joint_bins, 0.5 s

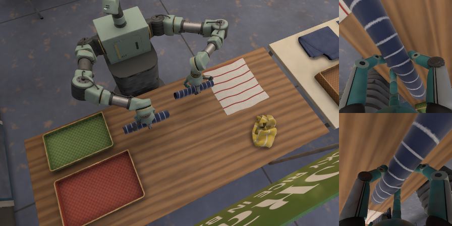R joints 114 15 -117 81 148 -92 -96, 533 -67 141, -7 0 -100, -100 0 7, 69, tips 0 -29 152, 39 29 147, -40 29 147. L joints 105 55 -95 115 -118 112 24, 445 274 136, 3 0 -100, 100 0 3, 45, tips 0 39 148, 19 -18 145, -19 -18 144. Torso joints 255. Base. Camera 926 -109 1203, -34 16 -93, 41 91 1

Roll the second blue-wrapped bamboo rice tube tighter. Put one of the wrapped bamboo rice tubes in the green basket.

128 128 128 127 128 128 128 95 128 130 128 128 128 128 128 128 128 128 128 128 128 128 128 128 55 128 128 128 128 128 128 128 128 128 128 128 111 128
